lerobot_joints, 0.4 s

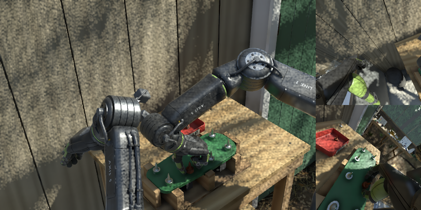R joints 109 -2 -113 71 -63 112 0, 442 -41 92, -1 0 -100, -42 -91 0, 31, tips 15 24 124, 24 70 126, 6 69 125, -10 41 66, -21 39 59. L joints 91 38 -54 93 63 -102 43, 550 203 257, 0 0 -100, -100 0 0, 96, tips 15 12 123, 21 -106 124, 4 -106 125, -13 -107 122, -28 -104 102. Torso joints 348. Base. Camera 32 691 918, 46 -67 -59, -85 -53 -6
{"right_j1.pos": 108.9, "right_j2.pos": -2.2, "right_j3.pos": -113.5, "right_j4.pos": 70.7, "right_j5.pos": -62.6, "right_j6.pos": 112.4, "right_j7.pos": 0.1, "right_grip.pos": 32, "right_thumb_x.pos": 15.0, "right_thumb_y.pos": 23.8, "right_thumb_z.pos": 124.1, "right_index_x.pos": 24.2, "right_index_y.pos": 70.1, "right_index_z.pos": 125.6, "right_middle_x.pos": 5.8, "right_middle_y.pos": 69.2, "right_middle_z.pos": 125.0, "right_ring_x.pos": -9.7, "right_ring_y.pos": 40.6, "right_ring_z.pos": 66.1, "right_little_x.pos": -21.4, "right_little_y.pos": 39.0, "right_little_z.pos": 59.3, "left_j1.pos": 91.3, "left_j2.pos": 38.4, "left_j3.pos": -54.1, "left_j4.pos": 92.5, "left_j5.pos": 62.6, "left_j6.pos": -101.7, "left_j7.pos": 42.6, "left_grip.pos": 100, "left_thumb_x.pos": 15.0, "left_thumb_y.pos": 12.0, "left_thumb_z.pos": 123.1, "left_index_x.pos": 21.1, "left_index_y.pos": -105.6, "left_index_z.pos": 124.2, "left_middle_x.pos": 4.0, "left_middle_y.pos": -106.2, "left_middle_z.pos": 125.3, "left_ring_x.pos": -12.6, "left_ring_y.pos": -106.9, "left_ring_z.pos": 121.5, "left_little_x.pos": -28.2, "left_little_y.pos": -104.4, "left_little_z.pos": 102.2, "t1.pos": 347.6, "forward.pos": 0.0, "left.pos": 0.0, "turn_left.pos": 0.0}

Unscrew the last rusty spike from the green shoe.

{"right_j1.pos": 105.5, "right_j2.pos": 1.2, "right_j3.pos": -114.7, "right_j4.pos": 58.9, "right_j5.pos": -41.9, "right_j6.pos": 109.3, "right_j7.pos": 36.2, "right_grip.pos": 32, "right_thumb_x.pos": 15.2, "right_thumb_y.pos": 23.9, "right_thumb_z.pos": 124.1, "right_index_x.pos": 24.1, "right_index_y.pos": 70.2, "right_index_z.pos": 125.6, "right_middle_x.pos": 5.8, "right_middle_y.pos": 69.4, "right_middle_z.pos": 125.0, "right_ring_x.pos": -9.7, "right_ring_y.pos": 40.6, "right_ring_z.pos": 66.3, "right_little_x.pos": -20.7, "right_little_y.pos": 39.5, "right_little_z.pos": 59.5, "left_j1.pos": 91.3, "left_j2.pos": 38.4, "left_j3.pos": -54.1, "left_j4.pos": 92.6, "left_j5.pos": 62.6, "left_j6.pos": -101.7, "left_j7.pos": 42.6, "left_grip.pos": 100, "left_thumb_x.pos": 15.0, "left_thumb_y.pos": 12.0, "left_thumb_z.pos": 123.1, "left_index_x.pos": 21.1, "left_index_y.pos": -105.6, "left_index_z.pos": 124.2, "left_middle_x.pos": 4.0, "left_middle_y.pos": -106.2, "left_middle_z.pos": 125.3, "left_ring_x.pos": -12.6, "left_ring_y.pos": -106.9, "left_ring_z.pos": 121.5, "left_little_x.pos": -28.2, "left_little_y.pos": -104.3, "left_little_z.pos": 102.2, "t1.pos": 347.7, "forward.pos": -0.1, "left.pos": -0.1, "turn_left.pos": 0.0}
